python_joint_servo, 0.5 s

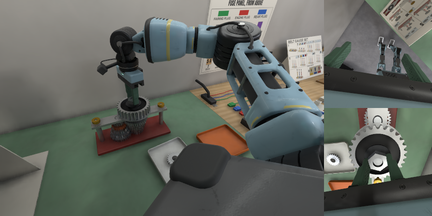R joints 145 56 -119 87 -74 88 134, 535 -400 184, 1 -1 -100, 96 -29 1, 35. L joints 5 144 44 95 141 -94 37, 425 261 398, 0 0 -100, 0 -100 0, 110. Torso joints 428. Base. Head -54 36. Camera 155 -71 493, 48 -65 -58, -81 -59 0
right.servo_j([2.522, 0.969, -2.072, 1.517, -1.291, 1.531, 2.336])
right.gripper.move(0.035)
left.servo_j([0.086, 2.515, 0.761, 1.653, 2.458, -1.648, 0.651])
left.gripper.move(0.110)
torso.move(0.428)
base.move(0.000, 0.000, 0.000)
head.move(-0.937, 0.624)

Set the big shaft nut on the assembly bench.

right.servo_j([2.480, 0.980, -2.006, 1.514, -1.316, 1.561, 1.390])
right.gripper.move(0.026)
left.servo_j([0.087, 2.515, 0.761, 1.653, 2.458, -1.648, 0.651])
head.move(-0.936, 0.624)
